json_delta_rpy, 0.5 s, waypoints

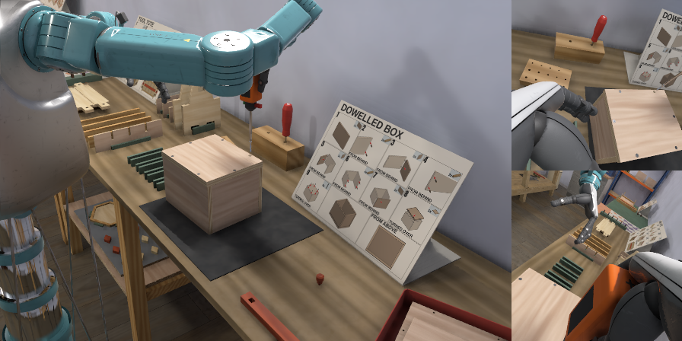R 380 -449 343, -17 14 -98, 50 87 4, 33, tips -3 22 122, 22 67 124, 6 72 127. L 372 -163 287, -62 -58 -52, -78 37 51, 96, tips 16 13 123, 21 -104 125, 4 -106 126. Base. Camera -672 -934 739, 80 35 -48, 41 -91 1

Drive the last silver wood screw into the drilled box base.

{"right": {"position": {"x": -2.3, "y": 0.4, "z": -4.6}, "rotation": {"roll": 0.1, "pitch": -0.3, "yaw": 0.0}, "grip": 0.20, "thumb": {"thumb_x": 13.0, "thumb_y": 34.0, "thumb_z": -10.0}, "index": {"index_x": -1.7, "index_y": -16.1, "index_z": -5.3}, "middle": {"middle_x": -0.8, "middle_y": -18.4, "middle_z": -6.3}}, "left": {"position": {"x": -0.1, "y": 0.1, "z": -0.2}, "rotation": {"roll": 0.1, "pitch": -0.2, "yaw": -0.1}, "thumb": {"thumb_x": -0.1, "thumb_y": 1.0, "thumb_z": 0.5}, "index": {"index_x": 0.0, "index_y": -1.9, "index_z": -0.1}, "middle": {"middle_x": 0.1, "middle_y": -0.2, "middle_z": 0.0}}, "base": {"forward": 0.3, "left": 0.5, "turn_left": 0.0}}
